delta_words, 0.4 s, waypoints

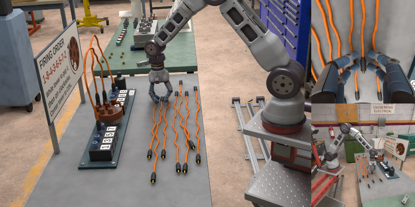R -29 751 1613, 4 100 1, -100 4 7, 20, tips 18 -18 146, 18 18 147, -18 17 147, -18 -18 147. Base. Camera 773, -3 43 90, 100 8 0

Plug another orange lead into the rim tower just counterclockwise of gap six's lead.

R right 1 down 7 away 1 tipaway 0 open 1t500500500i500500500m500500500r500500500 B500500500
